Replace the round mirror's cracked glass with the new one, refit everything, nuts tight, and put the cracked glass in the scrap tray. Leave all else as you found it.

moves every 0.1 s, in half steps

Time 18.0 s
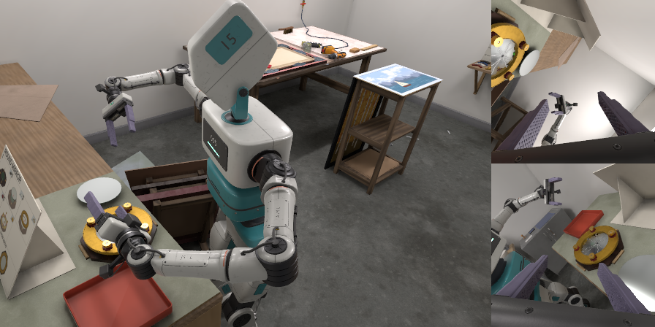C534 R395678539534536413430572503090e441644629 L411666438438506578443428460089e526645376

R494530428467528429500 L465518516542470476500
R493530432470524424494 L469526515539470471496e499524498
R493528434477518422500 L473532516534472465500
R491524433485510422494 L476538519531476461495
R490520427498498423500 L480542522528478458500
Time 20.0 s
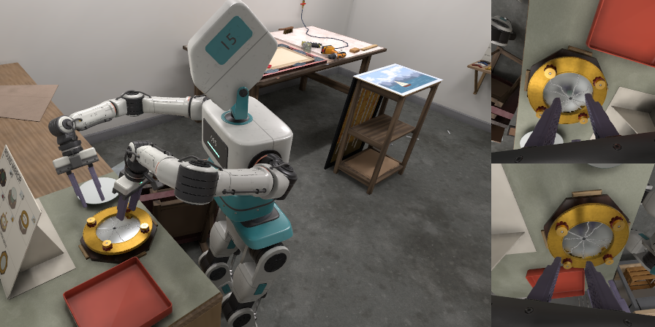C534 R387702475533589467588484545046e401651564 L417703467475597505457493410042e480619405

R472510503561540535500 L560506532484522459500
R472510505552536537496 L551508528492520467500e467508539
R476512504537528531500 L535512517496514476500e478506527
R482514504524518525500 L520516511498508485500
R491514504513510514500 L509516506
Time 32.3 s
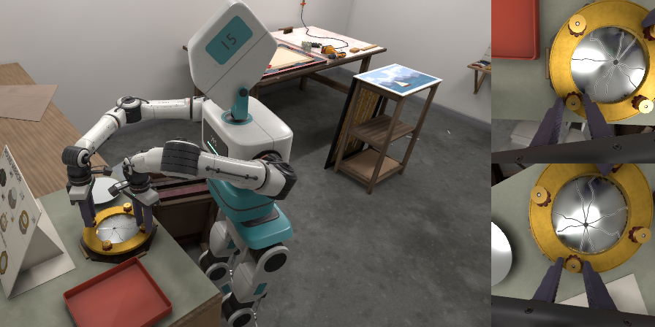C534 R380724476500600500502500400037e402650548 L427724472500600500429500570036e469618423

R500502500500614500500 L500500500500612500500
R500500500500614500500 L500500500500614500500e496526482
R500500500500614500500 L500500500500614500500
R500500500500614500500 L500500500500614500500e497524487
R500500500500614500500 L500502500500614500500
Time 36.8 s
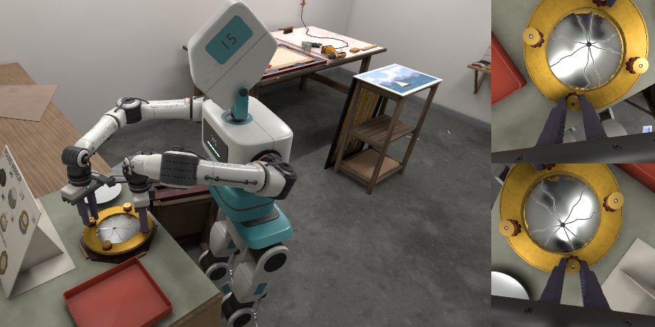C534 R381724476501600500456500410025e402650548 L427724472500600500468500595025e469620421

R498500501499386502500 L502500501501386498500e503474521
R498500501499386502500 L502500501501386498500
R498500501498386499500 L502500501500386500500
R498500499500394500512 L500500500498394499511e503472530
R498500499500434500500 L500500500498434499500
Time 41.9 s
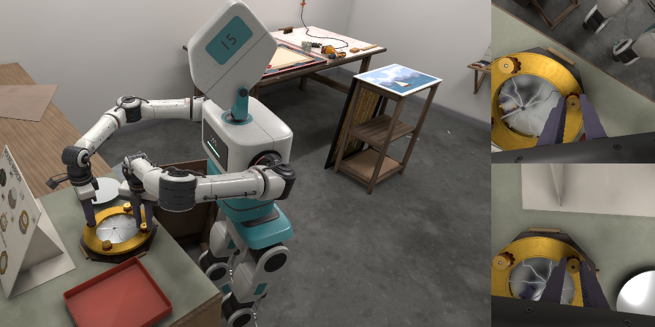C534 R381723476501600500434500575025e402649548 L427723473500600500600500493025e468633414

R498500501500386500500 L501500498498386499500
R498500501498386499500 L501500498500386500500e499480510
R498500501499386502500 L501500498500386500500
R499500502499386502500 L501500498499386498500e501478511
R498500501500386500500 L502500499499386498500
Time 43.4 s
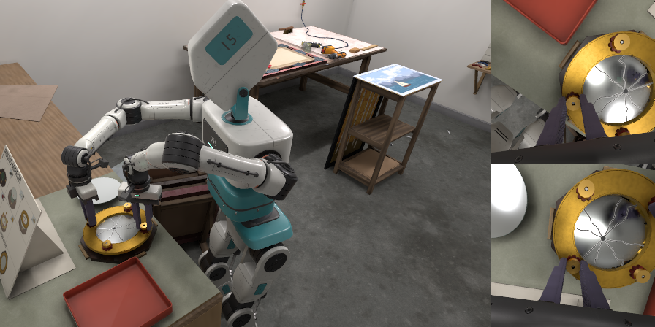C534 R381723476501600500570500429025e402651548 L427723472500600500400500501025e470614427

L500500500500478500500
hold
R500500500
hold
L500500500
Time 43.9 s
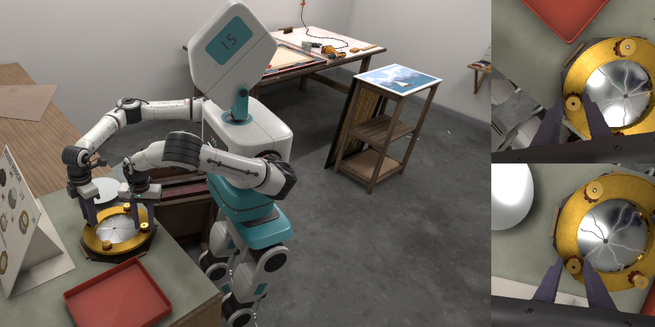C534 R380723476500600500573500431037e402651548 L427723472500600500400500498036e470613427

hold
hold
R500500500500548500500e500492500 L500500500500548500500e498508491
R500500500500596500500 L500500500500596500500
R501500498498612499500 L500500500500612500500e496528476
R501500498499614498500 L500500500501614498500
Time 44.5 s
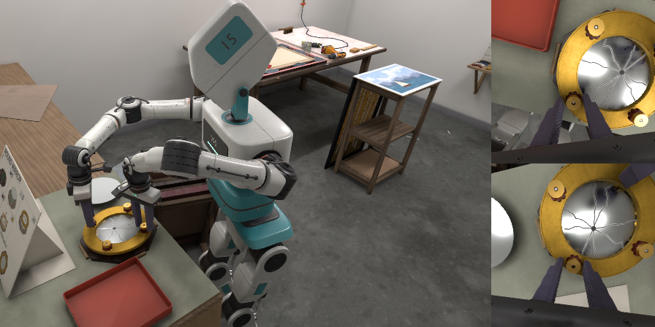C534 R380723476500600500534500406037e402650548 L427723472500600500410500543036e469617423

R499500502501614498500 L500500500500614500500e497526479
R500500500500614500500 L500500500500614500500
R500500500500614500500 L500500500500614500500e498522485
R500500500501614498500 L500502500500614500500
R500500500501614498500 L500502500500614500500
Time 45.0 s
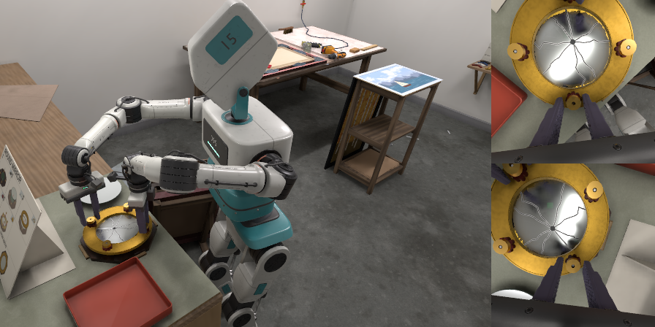C534 R380723476501600500425500434037e402650548 L427723472500600500508500600036e468624418

R500500500500614500500 L500500500500612500500e498520491
R500500500500614500500 L500500500500612500500
R500500500500614500500 L500500500500614500500e498518493
R500500500500614500500 L500500500500614500500
R500500500500614500500 L500500500500614500500e500514492
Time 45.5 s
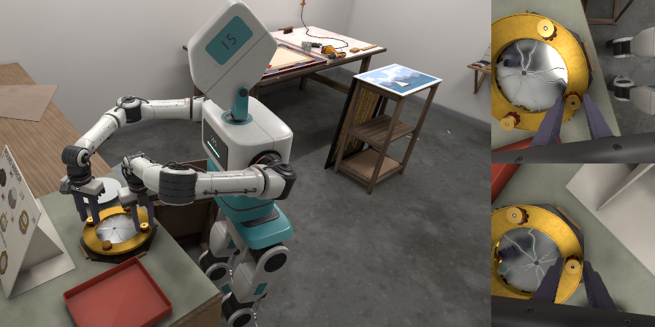C534 R380723476501600500404501526037e402650548 L427723472501600500587500549036e468630415

R500500500500614500500 L502500501500614500500
R500500500501614498500e501490498 L498500499500614500500e500514494
R500500500501612498500 L500502500500614500500
R500500500500612500500 L500500500500614500500e502512492
R500500500502614501500 L499500502502614501500
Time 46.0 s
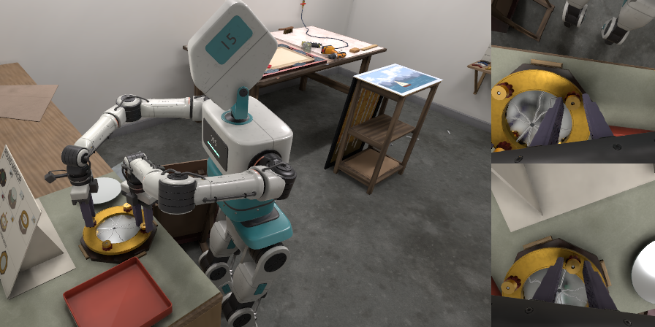C534 R380723476500600499489501599037e402648548 L427723472500600500577500437036e468634413

R500500500500614500500 L500500500500614500500e502510494
R500500500500614500500 L500500500500614500500
R499500502501614498500 L499500502500614500500e502510494
R500500500501614498500 L500500500500612500500
R501500498500606500463 L500500500500606500463e501508496
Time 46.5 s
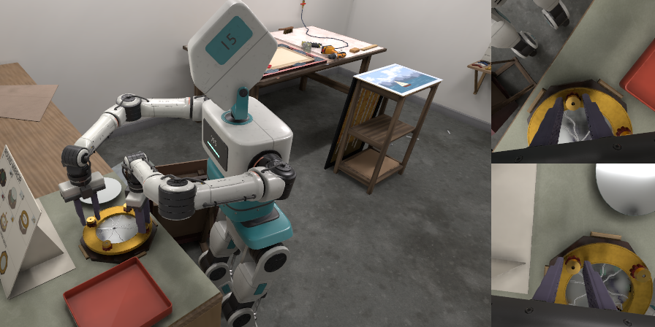C534 R380723476501600499583500555037e402647548 L427723472500600500480500402036e468638412

R500500500500566500500 L500500500502566501500
R500500500500524500500 L500500500500524500500
R500500500
hold
hold
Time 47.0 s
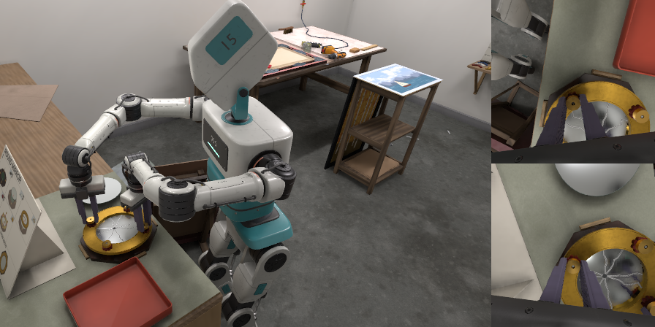C534 R381723476500600499596500528025e402647548 L427723472500600500451500413025e468638412

R500500500500490500500 L500500500500490500500
R500500500500452500500 L500500500500450500500
R499500502500410500500 L500500500500410500500e499490504
R498500501500392500500 L500500500500394500500
R498500501500390500500 L500500500500390500500e501486502
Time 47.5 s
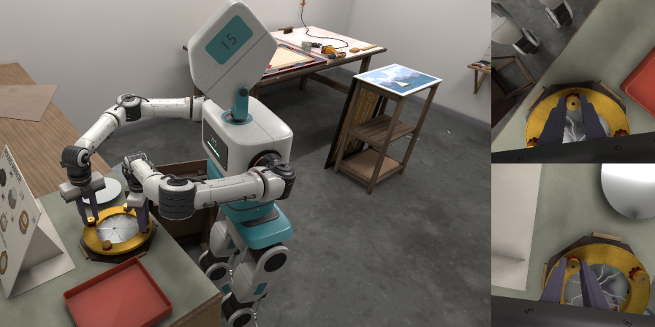C534 R381723476501600500565500576025e402648548 L427723472500600500506500400025e468637412

R498500499499390502500 L500500500500388500500
R498500501499390502500 L500500500500390500500
R498500501499390502500 L500500500500390500500e501484504
R498500501499390502500 L500500500500390500500
R498500501499388502500 L501500498500390500500
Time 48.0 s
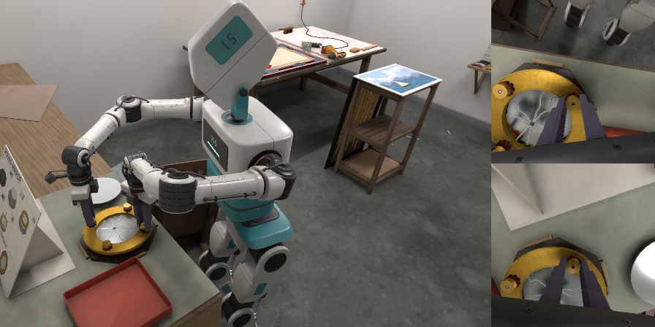C534 R381723476500600500466500594025e402649548 L427723473500600500590500457025e468634414

R498500499500388500500 L501500498500388500500e500484506
R498500499500390500500 L501500498498388499500
R498500501498390501500 L501500498498390499500e499482510
R498500501498390499500 L501500498500390500500
R498500501500390500500 L501500498500388500500e502478509
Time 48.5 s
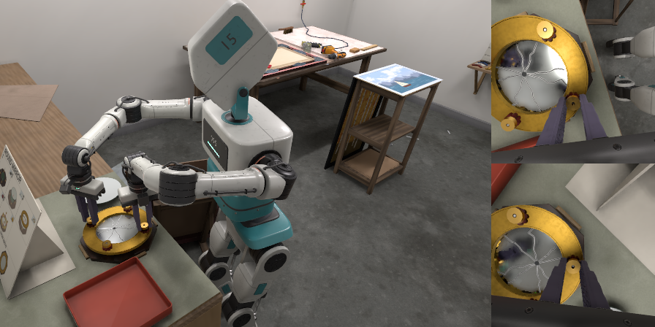C534 R381723476501600499401501517025e402650548 L427723473500600500582500558025e468629415

R500500500499388502500 L501500498498388499500
R499500502500388500500 L502500499499390498500e498482514
R498500501500390500500 L502500499500390500500
R498500499499390502500 L502500499500390500500e502474515
R498500499499390502500 L502500501501390498500
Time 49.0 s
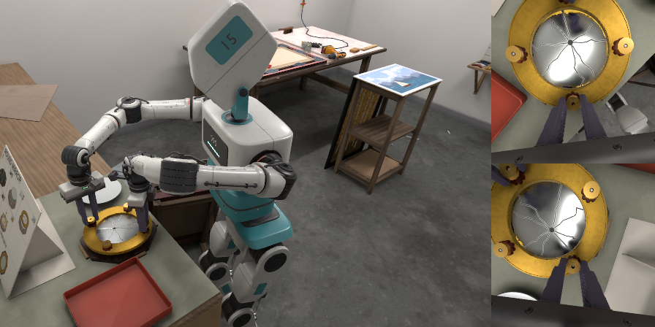C534 R381723476501600500437500422025e402650548 L427723472499600500490500599025e469623419

R498500501499388502500 L502500501501388498500
R498500499499388502500 L502500501501388498500e501476519
R500500500499390502500 L500500500500390500500
R500500500500390500500 L500500500498390499500
R500500500500390500500 L500500500500390500500e504472526
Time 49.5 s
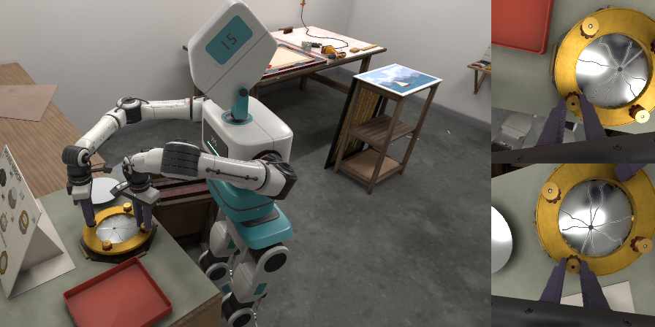C534 R380723476500600499528499404025e402651548 L427723472500600500413500549025e469617424

R500500500500390500500 L500500500500390500500
R500498500499396502500 L500500500500398500500
R500498500499436502500 L500498500500436500500
R500494500500478500500 L500496500
R500490500 L500490500e505488505
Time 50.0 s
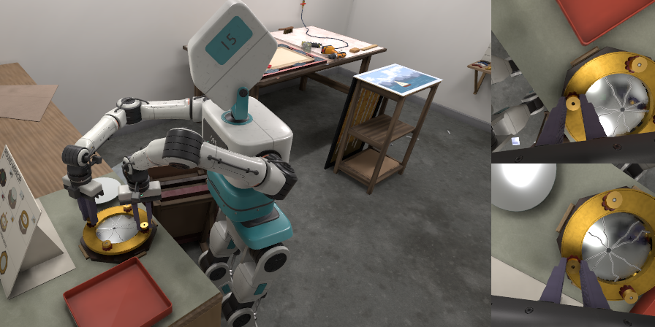C534 R380723476500600499589500454025e402651548 L427723472501600500405500470025e470612428

R500488500 L500488500e505488503
hold
L500498500500500500500
R500500500
hold
hold
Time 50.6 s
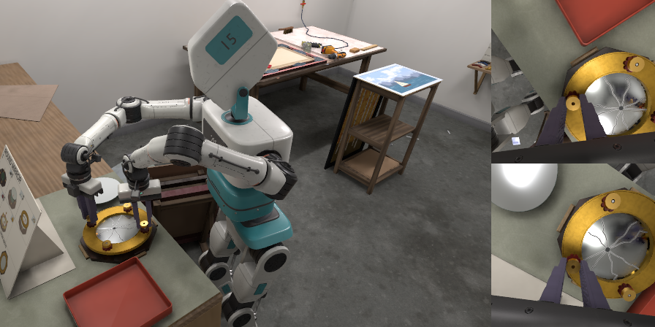C534 R380721476501600500589499454025e402650548 L427721472500600500405500470025e470610429

R500496500500502500500 L500494500
R498490501500506500500 L502490499500504500500
R492486508500522500500 L508488492500522500500
R483488518500544500500 L515488483500540500500
R474492526500566500500e497490518 L525492476500562500500
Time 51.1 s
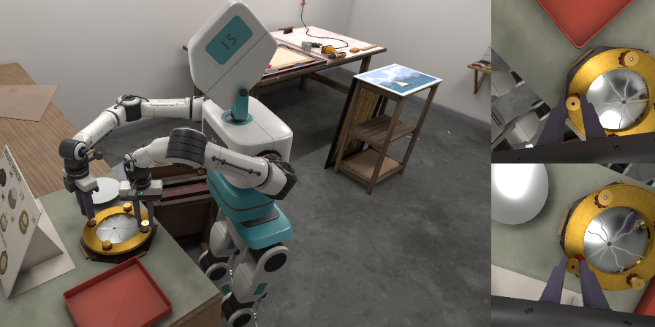C534 R378719479500600500575499434025e402649550 L430719470500600500400500492025e472610425

R469498531500582500500e497490520 L531498469500580500500e510500476
R469506531500590500500 L531506467501588498500e521514450
R471514532501594498500 L531512469501590498500
R472520528501594498500 L528520470500590500500
R475526524500592500500 L525524476500590500500
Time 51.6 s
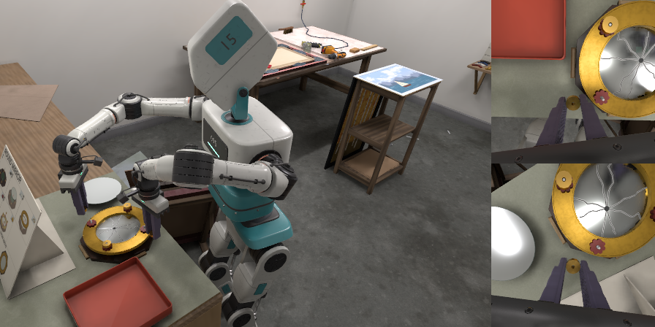C534 R370721486501600500506499400025e401649555 L437721462500600500423500563025e478614412

R477530523502594501500 L523530477498590499500e505526472
R482532520500594500500 L518532480498590499500e504524476
R488532513500594500500 L514532487501590498500e501528480
R494532507500592500500 L508534492501590498500e495530486
R498534501500590500500 L503534497500586500500e492530492
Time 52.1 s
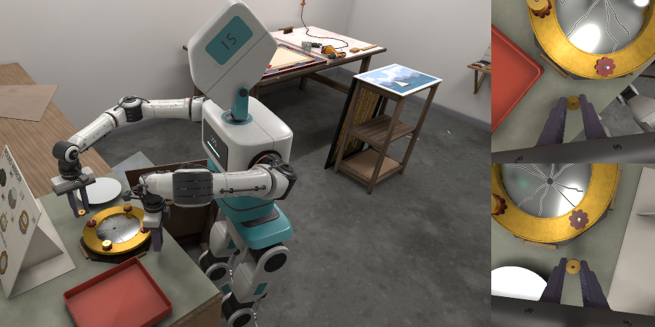C534 R366730491501600500426500433025e401653557 L442730458501600500498500600025e478622406

R500534500500582500500 L500534500499580502500e491528496
R500528500500562500500 L500528500499560502500e492522498
R500524500500540500500 L500522500500538500500e494514498
R500516500500520500500 L500514500500518500500
R500508500500508500513 L500508500500506500513
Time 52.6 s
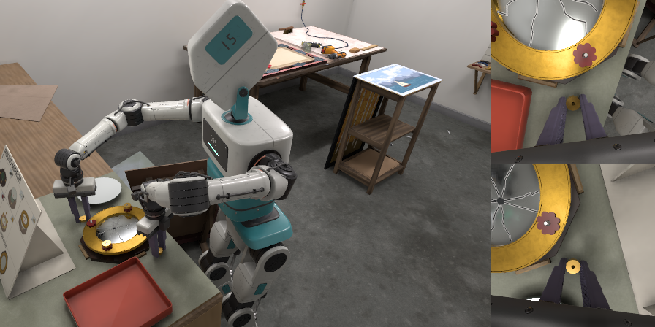C534 R366737491501600500402501478025e402657556 L442737457500600500546500589025e476628405

L500504500
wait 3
R500500500
hold
hold
R500490500 L500488500
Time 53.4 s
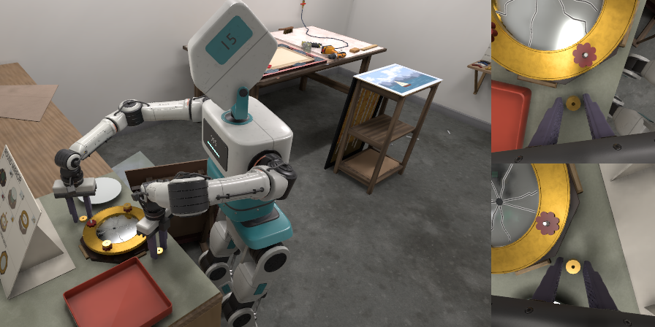C534 R366737491501600500402501479038e402657556 L442737457500600500546500589038e476628405

R500476500 L500476500
R504460501500508500500 L496462499500508500500
R509450504500522500500 L490450497500520500500
R519450507500544500500 L481450493500544500500
R528456511500566500500e499470527 L470458488500566500500e510492494
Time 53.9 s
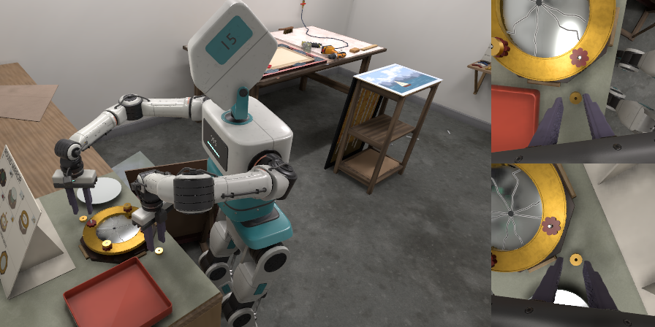C534 R368727492500600499400500497038e401652559 L439727457500600500561500579038e479624403

R536464514500582500500 L464464486500580500500e503500497
R540466515501592498500 L460466485500590500500e499508498
R542466515501594498500 L458468485500594500500e496510499
R542468515501594498500 L458468485500594500500e496510501
R542472513501594498500 L458472487500594500500e493510502
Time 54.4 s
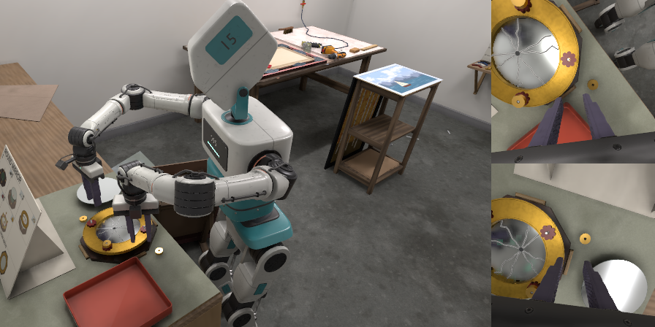C534 R379717496500600499432500573038e402645568 L429717452500600500600500507038e479626402

R543480511501594498500 L457480491500594500500e488514507
R544490507501594498500 L456490495499594502500e482516512
R545498503501596498500 L455498497499592502500e480522513
R545502501501596498500 L455504499499592502500e477524517
R545506501501594498503 L453506498500594500503e476524521
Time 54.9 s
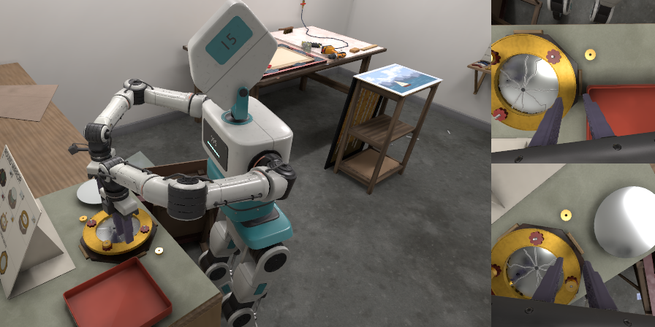C534 R391714498500600499515501599038e402642572 L417715451501600500569500427038e474631406

R546506500501594498500 L452504500500594500500e478524521
R546504500501594498500 L454506500499592502500e477522523
R544504499501590498500 L457506499499590502500e479520524
R539504500501584498500 L461504500501584502500e482520520
R531504502501564498500 L469502500502562501500e487514517
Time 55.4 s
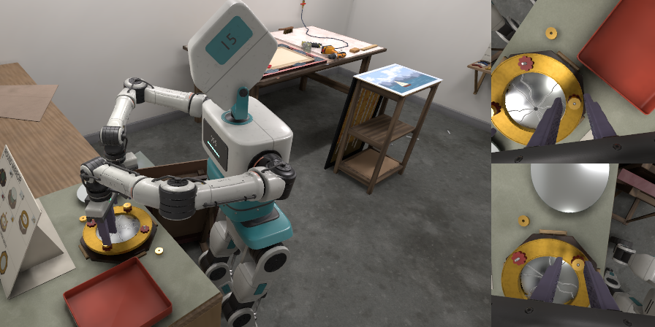C534 R403716498500600500585500553041e402641573 L405716451501600500489500401041e468638412

R520502501501540498500 L480502499499540502500
R510500501501520498500 L490502499499520502500
hold
hold
hold
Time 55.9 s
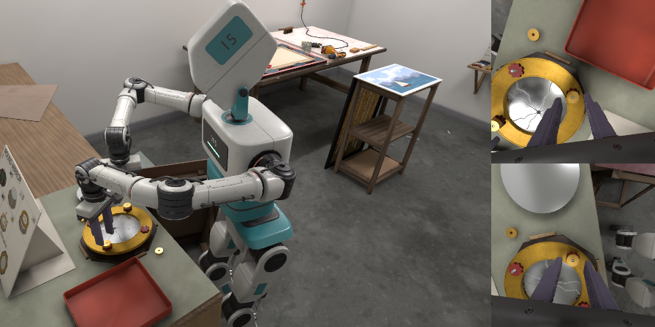C534 R406716498501600500594499535041e403641573 L402716451500600500471500404041e467639414

R500506500499500502500 L500504500
R498510499 L500510500498502499500
R498518499 L502518501498504499500
R498524499 L501522502500504500500
R500526500 L500526500500504500500
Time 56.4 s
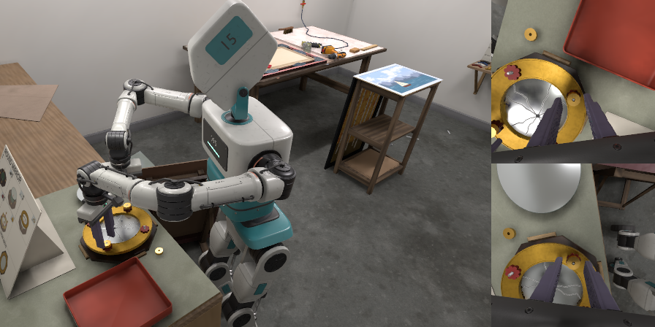C534 R406720498500600500594500535041e402643572 L402720451500600500469500405041e466641414

R500526500500498500500 L501524498500504500500
R498520499 L502518501
R500512500500500500460 L500512500500502500460
R502506501 L500506500
hold
